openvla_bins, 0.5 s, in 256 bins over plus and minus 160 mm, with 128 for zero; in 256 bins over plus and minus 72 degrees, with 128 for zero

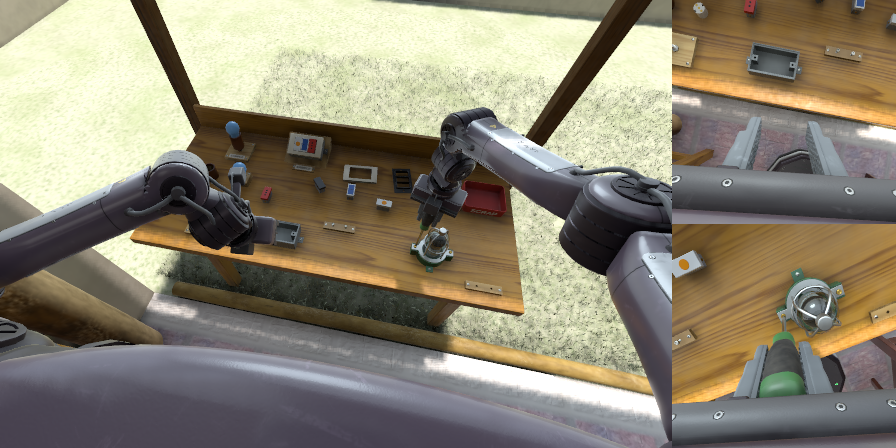R 234 -14 795, 0 54 84, 86 43 -28, 29. L -161 23 660, 4 13 99, 100 8 -5, 44. Base. Head 11 57. Camera 844, 0 -54 -84

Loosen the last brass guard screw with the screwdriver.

129 128 128 129 185 218 0 128 128 128 128 128 128 102 128 128 128 128 128
